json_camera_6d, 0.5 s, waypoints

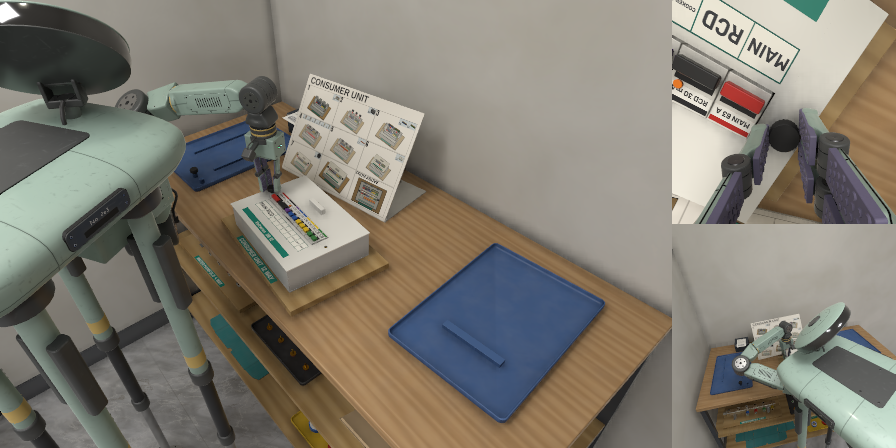R -169 -106 1268, 4 78 63, -89 -26 37, 23. Base. Camera 829, -4 -78 -63
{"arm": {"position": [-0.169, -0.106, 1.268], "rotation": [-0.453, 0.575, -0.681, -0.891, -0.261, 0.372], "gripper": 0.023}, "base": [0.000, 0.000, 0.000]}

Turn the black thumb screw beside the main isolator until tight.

{"arm": {"position": [-0.169, -0.106, 1.269], "rotation": [-0.153, 0.628, -0.763, -0.988, -0.069, 0.140], "gripper": 0.038}, "base": [0.000, 0.000, 0.000]}
